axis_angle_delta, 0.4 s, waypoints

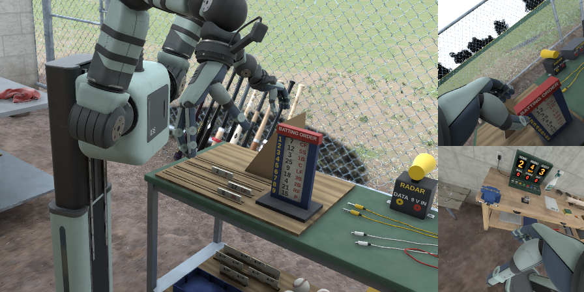R 398 -426 520, 48 -6 -88, -70 -63 -33, 81, tips 13 -10 103, 18 89 104, 3 90 105, -11 90 102. L 416 326 357, 34 4 -94, -41 -89 -18, 50, tips 13 -8 104, 18 -71 105, 4 -70 105, -10 -71 102. Base. Camera 550 -1061 766, -21 90 -37, 96 25 7

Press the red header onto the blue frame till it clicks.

done
